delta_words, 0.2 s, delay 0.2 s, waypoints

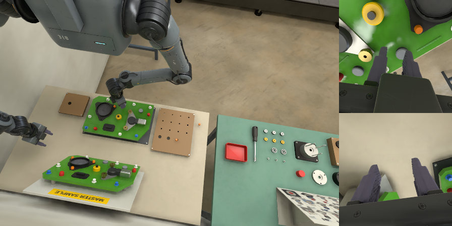R -606 984 266, 0 100 0, 30 0 95, 54. L -243 1039 507, 0 100 0, -54 0 84, 29. Base. Camera 1135, 5 92 40, 100 -5 0

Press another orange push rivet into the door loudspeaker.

R right 1 L right 97 down 3 near 17 cw 2 B500501500
